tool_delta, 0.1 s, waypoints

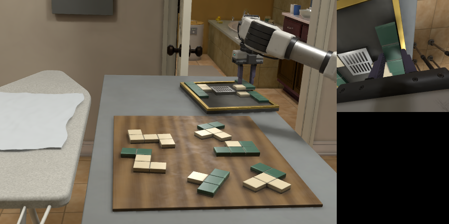R 320 443 1731, 1 100 -1, 97 -1 24, 38. Base. Camera 495, 1 32 95, 100 -4 0

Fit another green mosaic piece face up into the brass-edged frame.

R500500509500500501488 B500500500
